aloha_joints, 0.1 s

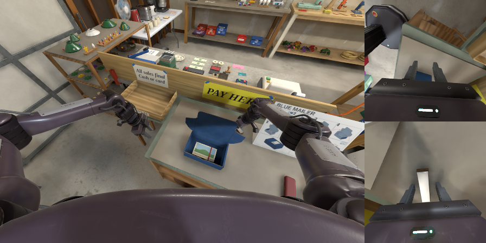R joints 60 32 -86 28 -55 3 63, 589 -399 28, 12 5 -99, -38 92 0, 54. L joints 74 52 -96 93 -59 5 37, 479 189 152, -1 -34 -94, 100 -3 0, 40. Torso joints 874. Base. Head 0 55. Camera 130 0 774, 57 0 -82, 0 -100 0
[1.287, 0.909, -1.679, 1.618, -1.033, 0.085, 0.641, 0.36, 1.054, 0.567, -1.509, 0.495, -0.963, 0.049, 1.093, 0.49, 0.874, 0.000, 0.000, 0.000, 0.000, 0.961]

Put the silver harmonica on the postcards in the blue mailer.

[1.287, 0.908, -1.679, 1.616, -1.033, 0.086, 0.641, 0.36, 1.055, 0.557, -1.512, 0.480, -0.964, 0.054, 1.090, 0.45, 0.874, 0.000, 0.000, 0.000, 0.000, 0.961]
